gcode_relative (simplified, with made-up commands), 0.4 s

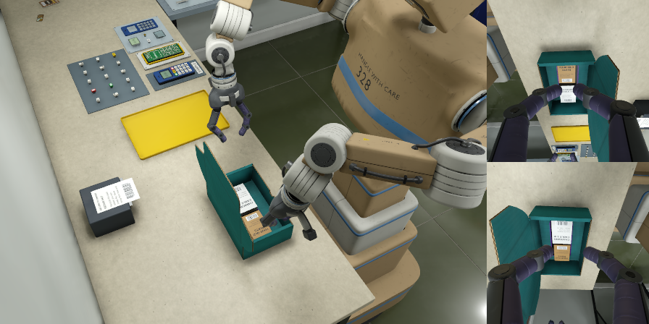R 447 -133 205, 0 26 -97, -100 0 0, 36, tips 0 -26 146, 0 27 147. L 468 153 213, 0 -26 -97, 100 1 0, 13, tips 0 15 146, 0 -15 146. Base. Camera 786 568 1053, -30 -55 -78, -89 45 2

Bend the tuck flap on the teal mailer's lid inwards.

T1 G91 G1 X59.4 Y-9.4 Z15.5 A-0.1 B1.9 C0.0 S5.9
T1 M100 (thumb) 0.0 9.8 -2.0
T1 M100 (index) 0.0 -12.6 -2.8
T2 G91 G1 X45.5 Y-10.3 Z10.5 A0.2 B1.9 C0.5 S0.0
T2 M100 (thumb) 0.0 -5.7 -0.1
T2 M100 (index) 0.0 6.0 0.2
